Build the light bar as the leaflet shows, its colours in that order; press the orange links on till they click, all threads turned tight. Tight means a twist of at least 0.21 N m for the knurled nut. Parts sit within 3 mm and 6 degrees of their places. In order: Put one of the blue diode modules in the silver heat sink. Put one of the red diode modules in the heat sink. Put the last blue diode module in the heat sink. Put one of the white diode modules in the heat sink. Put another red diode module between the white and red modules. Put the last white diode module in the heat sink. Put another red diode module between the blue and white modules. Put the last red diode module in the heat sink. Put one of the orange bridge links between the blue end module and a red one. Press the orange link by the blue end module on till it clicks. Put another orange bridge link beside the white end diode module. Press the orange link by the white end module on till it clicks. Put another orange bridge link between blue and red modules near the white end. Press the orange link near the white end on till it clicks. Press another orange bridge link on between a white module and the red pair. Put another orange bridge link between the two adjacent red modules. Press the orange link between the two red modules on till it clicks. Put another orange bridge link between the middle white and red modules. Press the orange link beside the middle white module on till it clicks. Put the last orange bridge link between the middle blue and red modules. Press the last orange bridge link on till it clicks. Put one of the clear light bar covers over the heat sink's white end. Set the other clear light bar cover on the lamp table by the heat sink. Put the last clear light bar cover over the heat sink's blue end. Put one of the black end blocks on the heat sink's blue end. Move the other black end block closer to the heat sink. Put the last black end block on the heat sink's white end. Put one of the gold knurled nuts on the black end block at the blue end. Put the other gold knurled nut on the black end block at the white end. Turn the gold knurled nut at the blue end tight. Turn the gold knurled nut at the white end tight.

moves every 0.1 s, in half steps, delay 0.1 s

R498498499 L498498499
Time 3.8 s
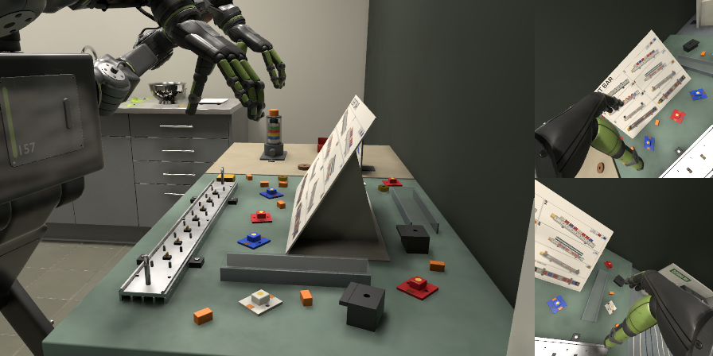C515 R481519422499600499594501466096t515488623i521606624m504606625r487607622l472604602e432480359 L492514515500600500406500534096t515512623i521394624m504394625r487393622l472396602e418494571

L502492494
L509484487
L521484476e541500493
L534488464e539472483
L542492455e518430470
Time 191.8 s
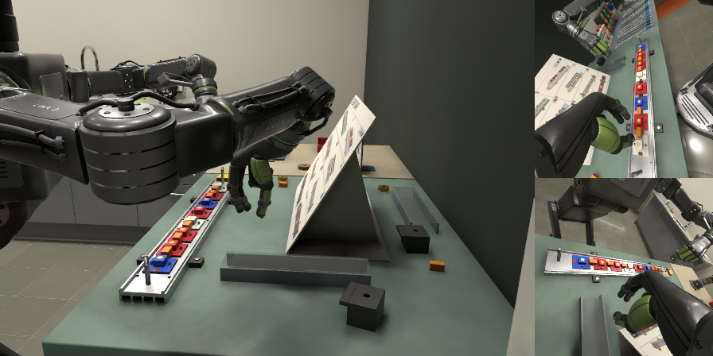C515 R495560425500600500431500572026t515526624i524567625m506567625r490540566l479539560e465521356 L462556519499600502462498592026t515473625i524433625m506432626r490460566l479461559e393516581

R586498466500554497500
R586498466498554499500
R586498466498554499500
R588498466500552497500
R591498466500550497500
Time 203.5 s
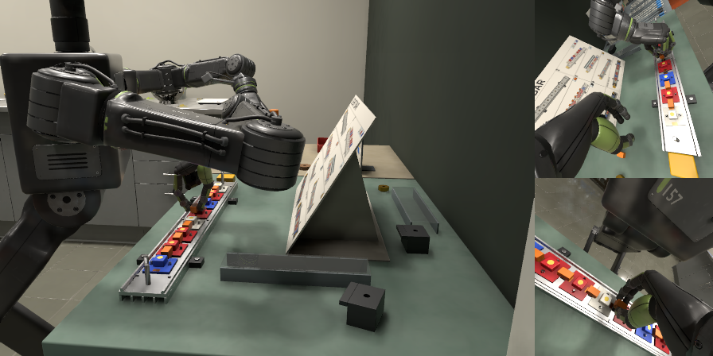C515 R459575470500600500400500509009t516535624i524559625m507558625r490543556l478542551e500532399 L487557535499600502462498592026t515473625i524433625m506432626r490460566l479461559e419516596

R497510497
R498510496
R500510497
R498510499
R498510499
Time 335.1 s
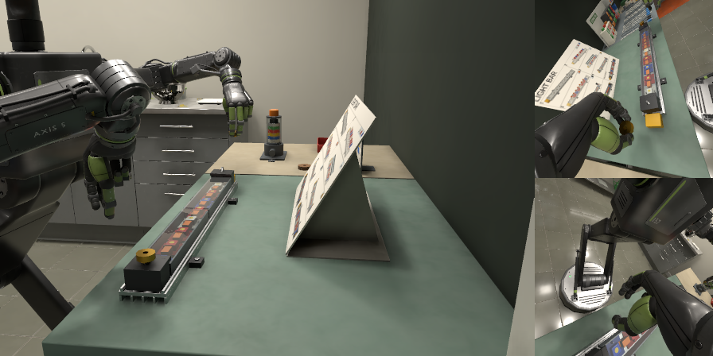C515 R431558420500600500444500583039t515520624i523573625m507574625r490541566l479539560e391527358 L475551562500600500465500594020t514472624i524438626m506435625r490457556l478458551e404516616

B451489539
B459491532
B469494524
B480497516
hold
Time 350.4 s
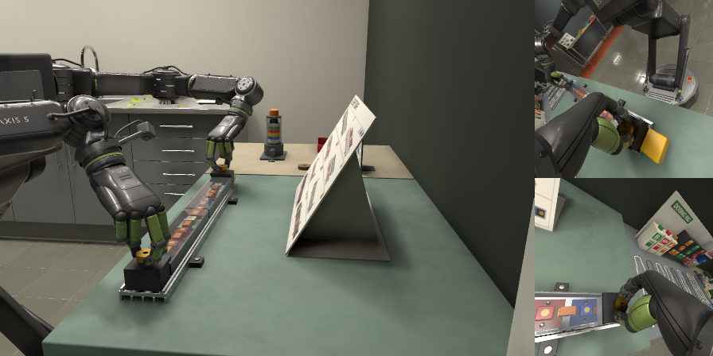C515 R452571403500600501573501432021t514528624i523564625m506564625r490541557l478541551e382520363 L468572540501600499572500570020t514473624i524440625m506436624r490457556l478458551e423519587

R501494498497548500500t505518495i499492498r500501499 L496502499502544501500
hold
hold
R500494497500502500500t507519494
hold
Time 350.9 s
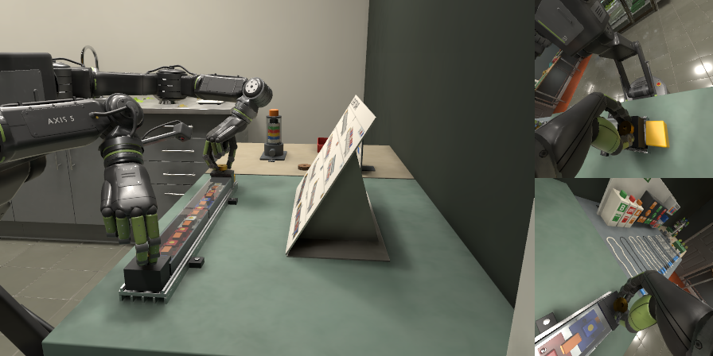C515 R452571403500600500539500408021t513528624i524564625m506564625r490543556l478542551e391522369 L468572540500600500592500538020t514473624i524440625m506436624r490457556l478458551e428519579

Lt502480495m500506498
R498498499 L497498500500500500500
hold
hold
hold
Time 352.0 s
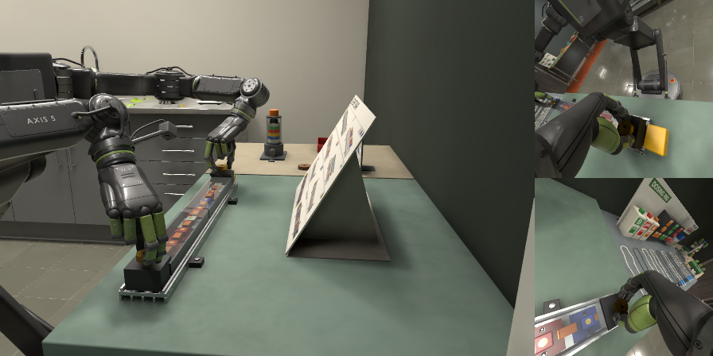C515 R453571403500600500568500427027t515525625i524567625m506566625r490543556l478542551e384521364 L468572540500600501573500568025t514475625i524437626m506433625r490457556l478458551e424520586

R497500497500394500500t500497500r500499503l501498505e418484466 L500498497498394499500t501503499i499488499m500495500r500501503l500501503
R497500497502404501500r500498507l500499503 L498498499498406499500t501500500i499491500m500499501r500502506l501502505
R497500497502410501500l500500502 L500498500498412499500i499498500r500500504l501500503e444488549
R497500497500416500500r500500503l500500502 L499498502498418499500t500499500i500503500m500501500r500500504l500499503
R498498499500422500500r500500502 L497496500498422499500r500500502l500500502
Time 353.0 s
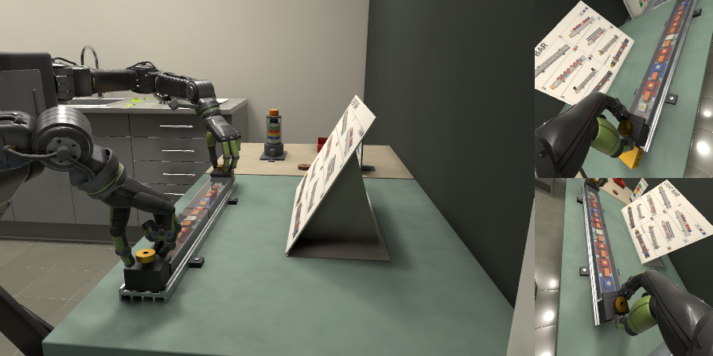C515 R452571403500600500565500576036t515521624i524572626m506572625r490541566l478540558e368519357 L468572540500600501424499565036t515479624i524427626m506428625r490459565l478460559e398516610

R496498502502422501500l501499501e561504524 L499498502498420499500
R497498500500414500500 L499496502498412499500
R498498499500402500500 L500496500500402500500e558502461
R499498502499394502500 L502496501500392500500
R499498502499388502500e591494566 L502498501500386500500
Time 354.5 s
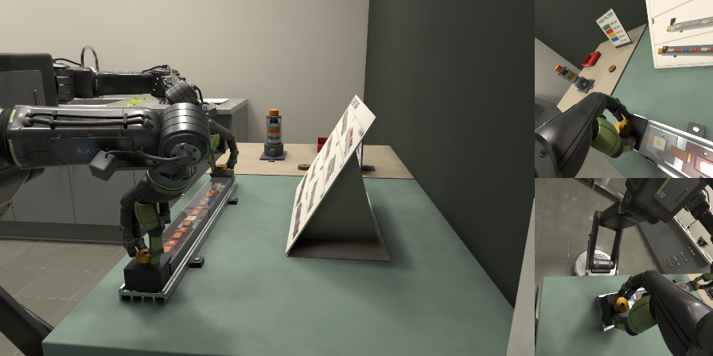C515 R452571403500600500431500573036t515521624i524572626m506572625r490541566l479539560e400519376 L468572540500600500427500432036t515479624i524428626m506428625r490460566l479460559e419518592

hold
R497496500t500504500i500496500m500497501 L497500500t500497500i500505499m500503500
R496496499500502500500t500505500i500495500m500496501 L496500499500502500500t500496500i500507499m500505500
R496496499500504500500t500505500i500495500m500495500 Lt500496500
R497496500500510500500t500504500i500494500m500494500 L497498500500510500500t500496500i500504500m500505500
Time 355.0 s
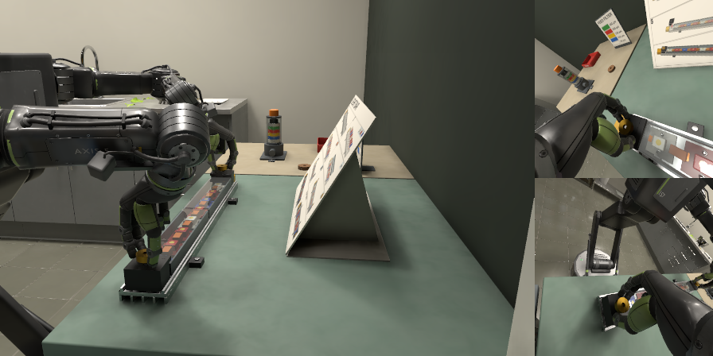C515 R452571402500600500432500573030t515524624i524569626m506570626r490541566l479539560e400520375 L468572540500600500427500432031t515477624i524432625m506430625r490460566l479460559e419519592

R499498502498550499500t500504500i500494500m500499500 L499500502500550500500t500496500i499499500m501500500
R500500500497592497500t500504500i500494500 L497500500500592500500t500496500m500499500
R498498499498608499500t500504500i500499499e419500440 L494500500500608500500t499499500e424490566
R498498499500610497500t500502500i499496499m500495499 L496500502500608500500t499496499i500503500m500504499
R501500498501600498500t502509497i498493498m500491497r500500498l500501498 L499500502500598500500t500489497i500508499m500509498r500500497l500500498e445480542
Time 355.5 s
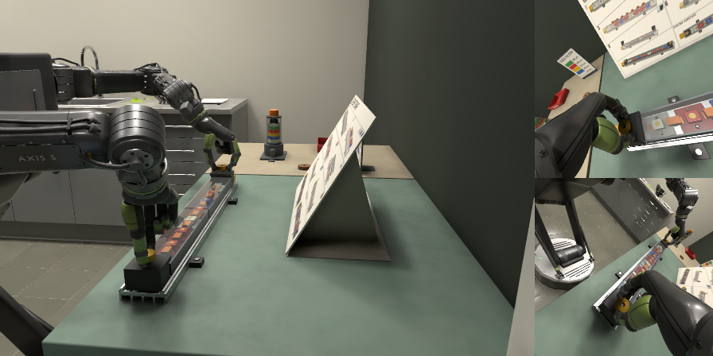C515 R452570402499600499492501600024t514529625i525565626m507570626r490541566l479539560e388520366 L468572540499600500400499493026t516472624i523432625m506431625r490460566l479460559e408517603

R501500498501586498500t502515495i498489497m499488496r500500497l501500497 L500500500498586499500t501484495i499510498m500511497
R503500497500580497500t502518494i498488496m499488495l501500497 L500500500498580499500r500500497l501500497
R501498496500574497500r500500497l501500497e468496485 L499498502498574499500t499483495i499507498m500509497r500500497e490478505
R501498496500572497500t500517495i498489497r500500497 L500498500500570500500t499484495l501499498
R501498496500572497500m500491497l500500498 L498498499500570500500r500500497l500500498
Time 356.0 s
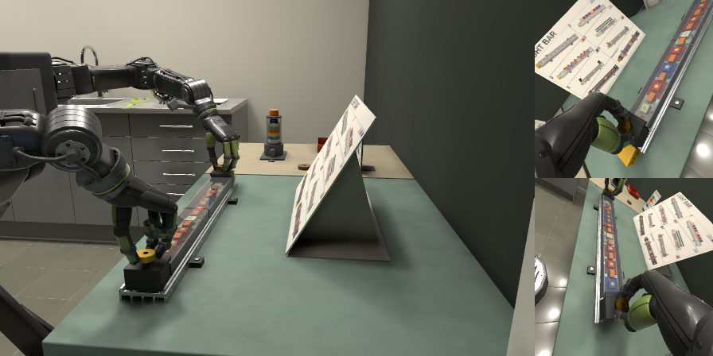C515 R452571403498600500564501577020t517529624i525563625m506567625r490540562l479539556e370518358 L468572540499600500424500565020t517470624i524436625m506434625r490460562l479460556e399513610

R501496496500572497500r500500497l500500498 L498498499500572500500i499507498l500500498
R502496494500576497500e486488495 L500498497500574500500r500499497l500500498e528504480
R502498494500578497500r500501497l500501498 L500498497500578500500
R502496494498580499500 L500498497500580500500r500499498l500499498
R502496494498586499500 L500500497500584500500
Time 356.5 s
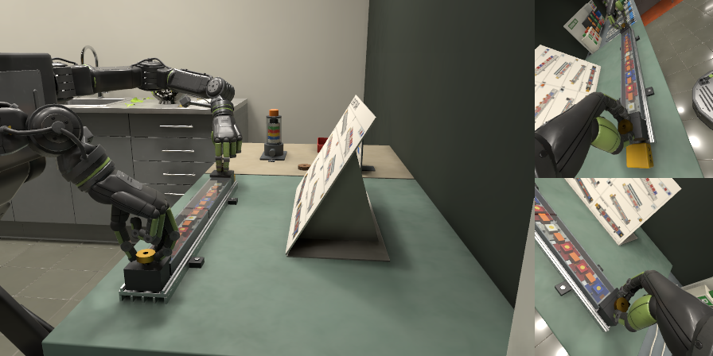C515 R452571403499600501599501517021t516529624i525563626m506567626r490541558l479540553e365516356 L468572541499600500483499599020t517471624i524437625m507434625r490459558l479460553e405513605

R502496494498592499500t499518495r499501499l500501499 L498500496500590500500e559506445
R502496494498602499500 L498500496500602500500t498484495r500499499l500499499
R501496496497610497500 L498500496500612500500
R500496494497616497500t500519494i498491497r500501499l500501499 L498500496502614501500e565498411
R500496494498608499500 L498500496503606500500t497484495r499499499
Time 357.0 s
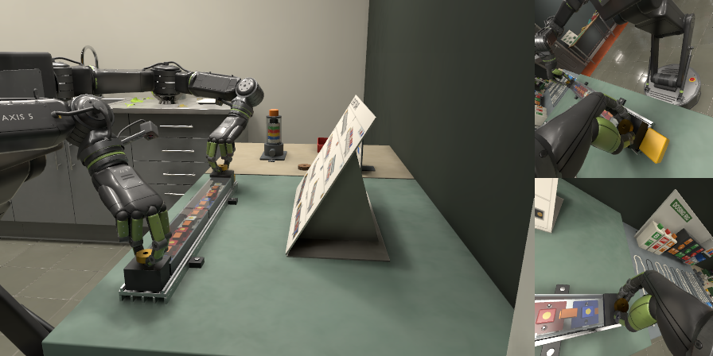C515 R452571403499600501579501439021t515528625i525562626m506566626r490542557l478541552e380518362 L469572541500600500562500579020t518471624i524437625m507435625r490458557l478458551e422516589

R498494496498566499500 L497498495503568500500
R497494497497524500500
hold
hold
R497498497500500500500 L496496499500500500500
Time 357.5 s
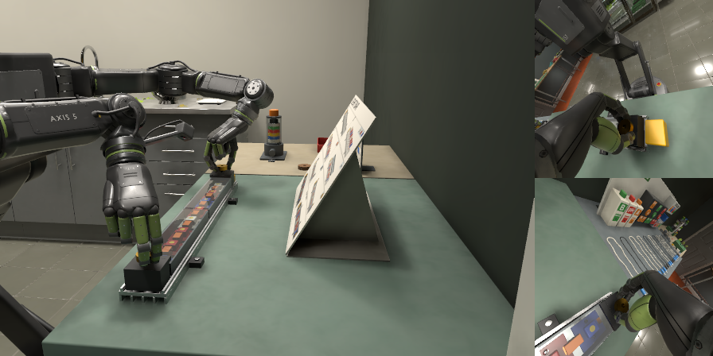C515 R453571403500600501538500407021t514528624i524562625m506566626r490542556l478542551e392520369 L469572540500600500592500539020t518471624i524437625m507435625r490458556l478458551e428515578

hold
L497498497
Rt503519494r500501500
R498498499500500500500 L497498497500500500500
Lt497483495r500499500
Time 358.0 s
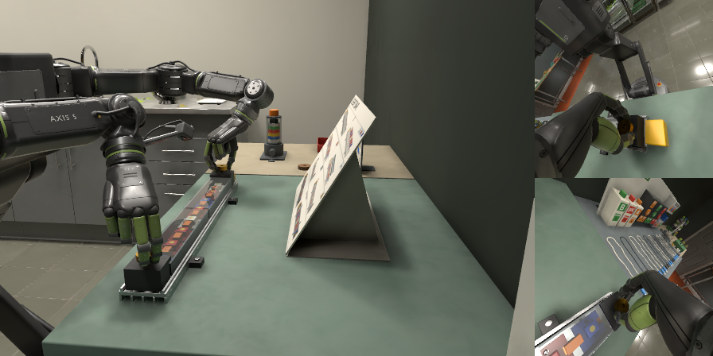C515 R453571403500600501538501407020t514528624i524562625m506566626r490543556l478542551e392520369 L469572541500600499592501539020t517471624i524437625m507435625r490458556l478458551e428515579

hold
hold
R497498497t503518495i498492498 Lt497484495i499506498m499508497
R497496497t501509498i499496499m500496499 Lt498492498i499503499m500504499
R497494495500492500500t500499500i500500499m500501500 L495500493504494498500t500501500i500499500m501500500
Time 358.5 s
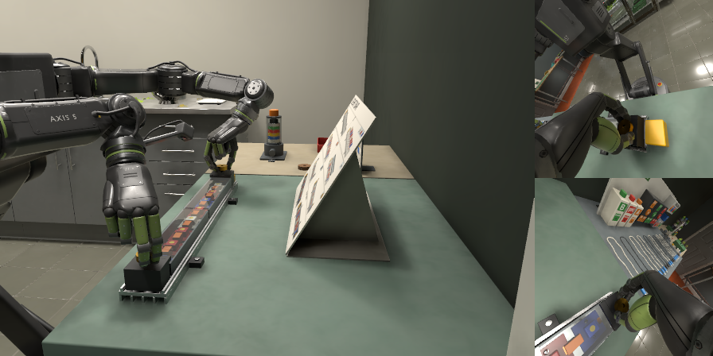C515 R453571403500600501538501407021t515529624i524562626m506566626r490543556l478542551e392520369 L469572541499600499592501539020t517471624i524437625m506435625r490457556l478458551e428515579

R498496496499450502500t499498500i500502500m500502500 L495500493504454498500t500502500i500497500m500498500
R498496499497408500500t499496500i500504500m500505500 L497498495501408498500t500504500i500495500m500495500e464504562
R494498500500388500500t499494499i500510500m500506499r500498502l500499502 L496498499500388500500t499505500i500493500m500493500r500502502l500501502
R493498499500386500500t500495499r500498504l500499503 L494496500500388500500t499505500m500495500r500502504e436496582
R494498498500394500500t500497500m500501500r500498507l501498506e420486467 L494496500500396500500t499504500r500502507l501502505
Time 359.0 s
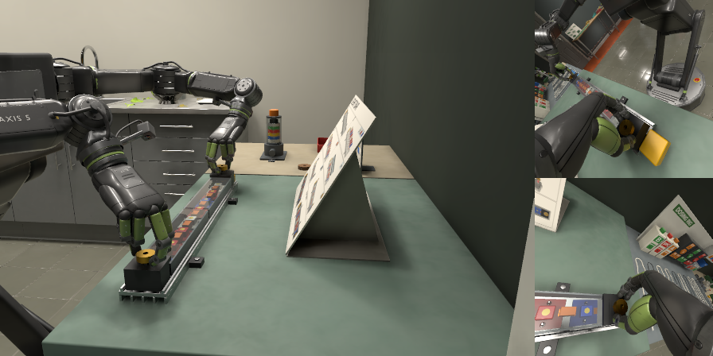C515 R453571403499600500582501443032t514522625i524567625m506571626r490543557l478542551e379519361 L469573540500600501556500583031t516477624i524431625m507430625r490457557l478458552e421516590

R496500499500402500500t501500500i499502500l500499504 L497498500500404500500t499501500l500501504
R498500499501412498500l500500503 L500500500500412500500l500500503
R500498500503420500500r500500502l500500502e478502494 L500498500498420499500r500500502l500500502e453482536
R498498499502424501500t500501500r500500502e494496498 L499496502498426499500t500499500r500500502
R496498499500426500500r500500502 L497496500500428500500r500500502l501500501
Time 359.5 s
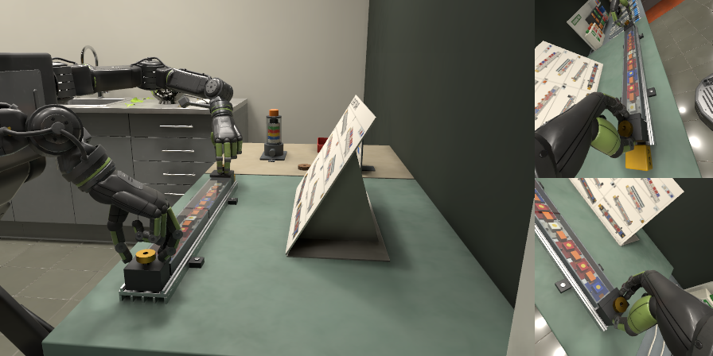C515 R452571403499600500594501535037t515520624i523572625m506572626r490541564l478540558e364517356 L468573540499600500465499594037t515479624i524428625m507427625r490460564l478460557e405513606

R497498500501428498500l501500501 L497498500500430500500l501500501
R497500500500430500500 L497500500500432500500r500500501
R497498500500432500500e536500510 L499498502500432500500
R497498500502426501500l500499501 L500496500498426499500l500501501
R498496499502422501500 L499498502498422499500
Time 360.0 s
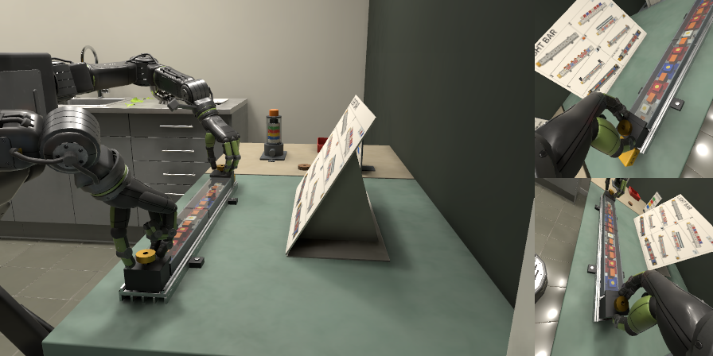C515 R452571402500600500552500585036t515521624i523572625m506572626r490541566l479540559e370517357 L468573540499600500415499553036t515479624i524428625m507427625r490460566l479460559e399510609

R499498502500418500500 L502496501500418497500
R499500502500410500500 L502498501500408500500
R498500499500400500500e584502550 L500498500500398500500
R498498499500392500500 L500498500500392500500
R500496500499390502500 L500498500500390500500
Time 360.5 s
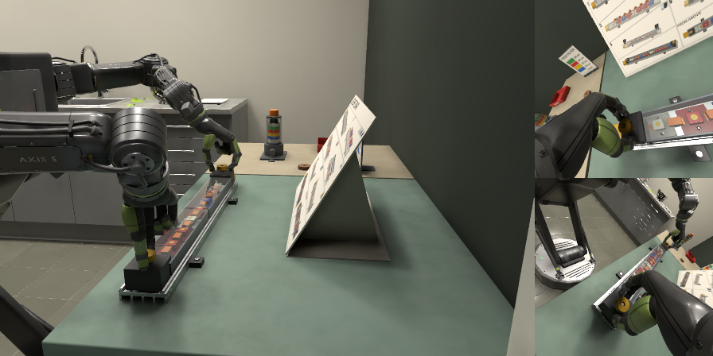C515 R452570402501600501469499595036t515521624i523572625m506572626r490541566l478539560e388520366 L468572540500600499405500470036t515479624i524428625m507427625r490460566l478461559e409510602

R499498502499424502500 L497500500500424500500
L497498500500470500500
R494496500497496500500
R494496500 L494496500502500501500
L497498500
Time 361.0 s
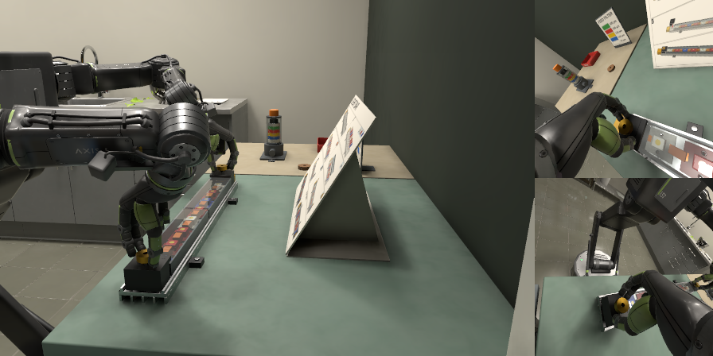C515 R452570402500600501431499572036t515521624i523572625m506572626r490541566l478539560e400519375 L468572540501600499427500432036t515479624i524428625m507427625r490460566l478461559e419510592

R500500500t500503500i500497500m500496499 Lt500497500i500503500m500504500
R499500502t500504500i500496500m500494499 L497500503t500495500i500504500m500505500
R497502503t500504500i500496500m500495500 L496498505500502500500i500504500m500505500
R496500502500502500500t500504500i500496500m500496500e500496500 Lt500496500i500504500m500505500
R496498502500506500500t500504500i500496500m500495500e497494497 L497498503500506500500t500497500i500504500m500505500
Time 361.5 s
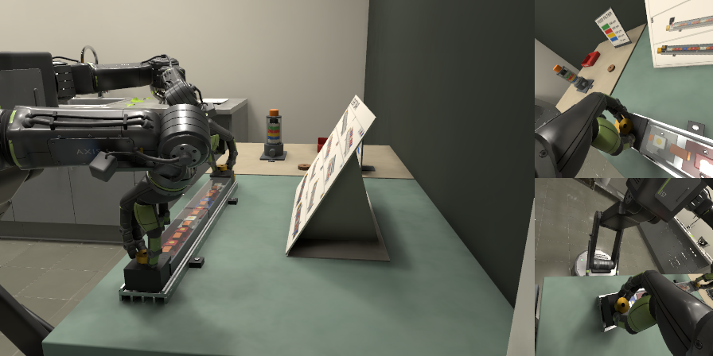C515 R452571403500600500431500572028t515525624i523568625m506567625r490541566l478539560e400520376 L468572540500600500426500432027t515474624i524432625m507433625r490460566l478461559e419510592

R499498502498542499500t500504500i500496500m500498500e473496476 L499498502500540500500t500496500i500504500m500506500
R499498502498586499500t500499500i500496500m500501500 L498498499502584501500t499500500i499500500m500501499e446496559
R496498499500606497500i500498500 L496498499503606500500t500492498i499503499m500503498r500500499l501500499
R498498499500606497500t501507498m500494498 L496498499501606498500t501485496i499506498m499506497r500500497l501500497
R500500500500598497500t501515496i499495498m499491497r500500497l501500497 L497500497500598500500t501482495i499510498m499509497e441498544
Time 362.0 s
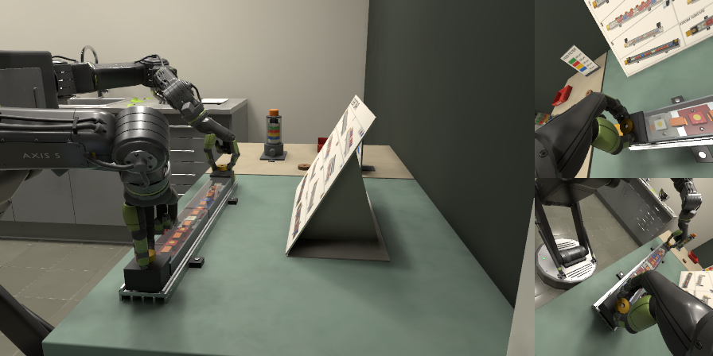C515 R452571403500600499477501597026t515525624i524564626m507568626r490541566l478539560e389518367 L468572541499600501402499479024t515473624i524433625m507435625r490460566l479461559e409510602

R500498500500586497500t502520495i499492497m499489496 L497498497500586500500t501485495i499511497r500500497l501500497
R500498497501578498500i499492497r500500497 L497498497499576502500t501485495m500510496r500500497l501499498
R501498498501574498500t502517495r500500497l501501497 L495500496499574502500i498511497l501499498
R501498498500572497500t501516495 L495500496499572502500r500500497l500500498
R501496498500570497500r500500497l500500498 L494498498499570502500l500500498
